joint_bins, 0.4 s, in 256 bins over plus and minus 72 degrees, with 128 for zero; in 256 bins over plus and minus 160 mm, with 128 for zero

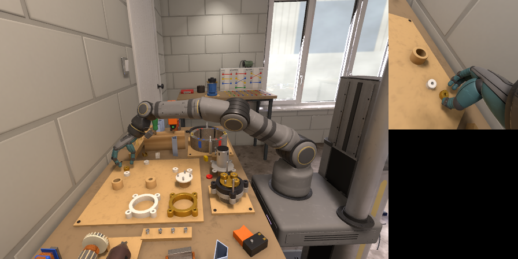R joints -11 53 -42 53 58 56 -46, 678 -40 32, 0 0 -100, 97 26 0, 28, tips 12 19 105, 20 59 105, 6 60 105. Torso joints 427. Base. Camera 418 614 383, -1 -94 -33, -100 2 -3

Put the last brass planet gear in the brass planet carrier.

126 130 124 131 133 127 125 69 128 131 128 128 128 128 128 126 128 128 128 128 128
